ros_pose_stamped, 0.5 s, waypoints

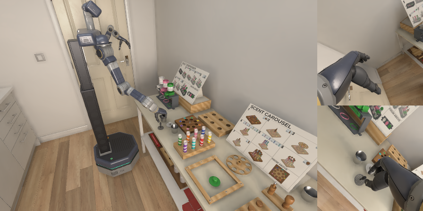R 355 -568 80, 0 0 -100, 97 26 0, 9, tips 15 30 124, 15 64 126, 6 44 74, -10 40 66, -22 39 59. L 352 367 465, 0 0 -100, -100 0 0, 96, tips 15 12 123, 21 -106 124, 4 -106 125, -13 -107 122, -28 -104 102. Base. Camera -32 -1483 803, 33 79 -51, 91 -40 -4
right_pose: {position: {x: 0.3553, y: -0.5680, z: 0.0805}, orientation: {x: -0.608, y: -0.794, z: -0.001, w: 0.002}}
right_gripper: {position: 0.0087}
right_thumb: {thumb_x: 0.0150, thumb_y: 0.0300, thumb_z: 0.1240}
right_index: {index_x: 0.0151, index_y: 0.0636, index_z: 0.1256}
right_middle: {middle_x: 0.0064, middle_y: 0.0437, middle_z: 0.0744}
right_ring: {ring_x: -0.0098, ring_y: 0.0404, ring_z: 0.0661}
right_little: {little_x: -0.0216, little_y: 0.0390, little_z: 0.0594}
left_pose: {position: {x: 0.3521, y: 0.3675, z: 0.4653}, orientation: {x: 0.707, y: -0.707, z: 0.000, w: 0.001}}
left_gripper: {position: 0.0960}
left_thumb: {thumb_x: 0.0150, thumb_y: 0.0120, thumb_z: 0.1231}
left_index: {index_x: 0.0211, index_y: -0.1057, index_z: 0.1242}
left_middle: {middle_x: 0.0040, middle_y: -0.1062, middle_z: 0.1253}
left_ring: {ring_x: -0.0126, ring_y: -0.1069, ring_z: 0.1215}
left_little: {little_x: -0.0282, little_y: -0.1044, little_z: 0.1022}
base: {forward: 0.0000, left: 0.0000, turn_left: 0.000}

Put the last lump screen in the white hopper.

right_pose: {position: {x: 0.3556, y: -0.5664, z: 0.0542}, orientation: {x: -0.611, y: -0.791, z: -0.001, w: -0.001}}
right_gripper: {position: 0.0142}
right_thumb: {thumb_x: 0.0150, thumb_y: 0.0260, thumb_z: 0.1250}
right_index: {index_x: 0.0151, index_y: 0.0676, index_z: 0.1256}
right_middle: {middle_x: 0.0064, middle_y: 0.0433, middle_z: 0.0741}
right_little: {little_x: -0.0214, little_y: 0.0390, little_z: 0.0595}
left_pose: {position: {x: 0.3519, y: 0.3673, z: 0.4655}, orientation: {x: 0.707, y: -0.707, z: 0.000, w: 0.002}}
base: {forward: 0.0000, left: 0.0001, turn_left: 0.000}
